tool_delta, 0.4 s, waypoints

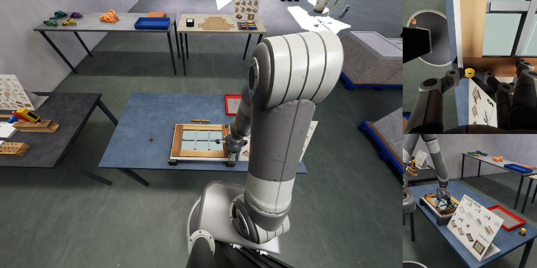R 177 760 354, -1 100 0, 7 0 100, 20, tips 0 -23 176, 30 106 171, 0 21 178, -30 106 171. Base. Head 11 57. Camera 1680, 0 84 54, 100 0 0

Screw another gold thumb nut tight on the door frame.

R499501500500500426507t500497500i500501499m500504500r500501500 B500500500 E500500
